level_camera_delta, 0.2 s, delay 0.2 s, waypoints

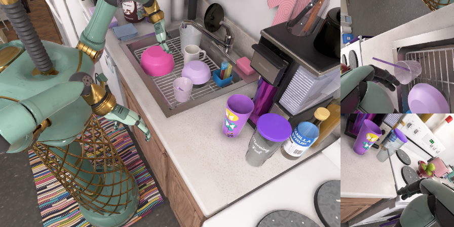R -111 561 373, 0 100 0, 96 0 -29, 81, tips 13 -10 103, 18 89 104, 3 90 105. L -1 602 847, 53 78 34, -3 -38 93, 59, tips 13 -5 104, 17 -77 105, 4 -75 105. Camera 1704, 0 79 62, 100 0 0

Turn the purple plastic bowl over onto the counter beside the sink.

R500500500500500500500 L517523515529553490498t500500500i500503500m500502500
